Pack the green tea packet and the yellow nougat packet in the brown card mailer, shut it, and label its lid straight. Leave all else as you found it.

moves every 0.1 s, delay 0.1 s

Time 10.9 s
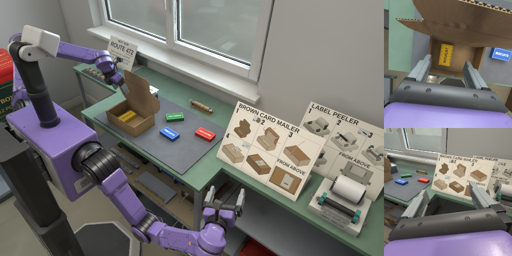C540 R533697399534507594591474469094e460742389 L409706567522594526577500437074e316635543

R500470500e500470500 L500469500e500470500
R500471500e500470500 L500470500e500470500
R500471500e500470500 L500471500e500470500
R500470500e500470500 L500470500e500470500
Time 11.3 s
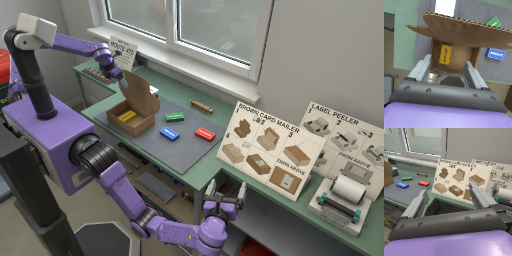C540 R533688399534507594591474469094e460733389 L409697567522594526577500437074e316626543

R500470500e500470500 L500471500e500470500
R500469500e500470500 L500469500e500470500
R500469500e500470500 L500470500e500470500
R500470500e500470500 L499470500e500470500
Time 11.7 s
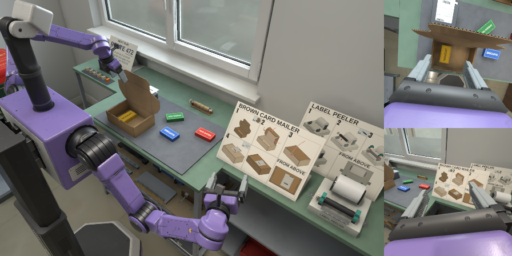C540 R533679399534507594591474469094e460724389 L409688567522594526577500437074e316617543

R500471500e499470501 L499471500e500470500
R500474500e498471501 L500474500e500471501
R499479500e497475501 L500479500e501474502
R499486500e497482501 L500486500e501482502
